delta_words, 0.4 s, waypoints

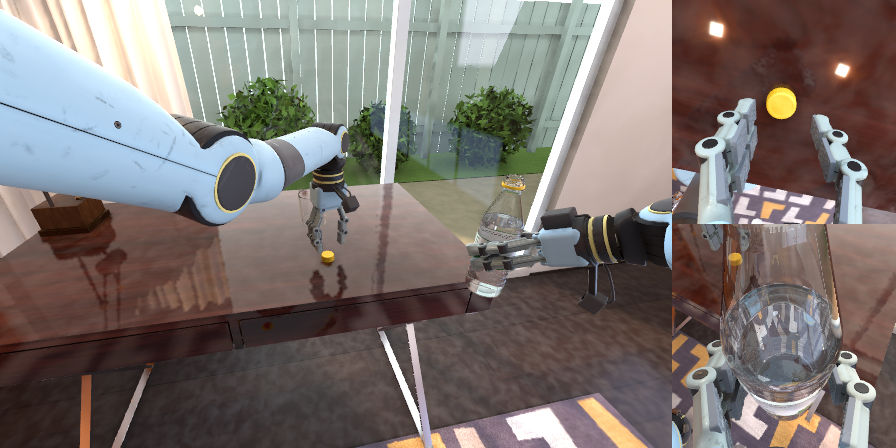R 260 281 434, -58 50 64, 73 -1 68, 60. L -16 355 574, 0 100 -1, 90 0 44, 48. Head 34 28. Camera 401, 0 47 88, 100 0 0

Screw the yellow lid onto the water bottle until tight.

R down 17 tipaway 0 close 5 L down 17 close 1 E500500
